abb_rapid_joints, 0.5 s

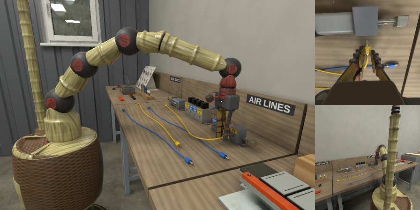R joints 52 41 14 55 0 70 -29, 501 -597 48, 0 0 -100, -39 -92 0, 16. Torso joints 56. Base. Camera -179 -942 365, 64 72 -25, 75 -67 0
MoveAbsJ [51.9,40.9,13.7,55.3,0.2,69.9,-29.3], vmax, fine, tool0;
g_MoveTo 16.0;
Set_torso [56.3];
Set_base [0.0,0.0,0.0];

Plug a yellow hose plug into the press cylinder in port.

MoveAbsJ [51.3,44.0,12.2,51.8,0.5,71.5,-29.1], vmax, fine, tool0;
g_MoveTo 0.0;
Set_base [-0.1,-0.2,0.0];
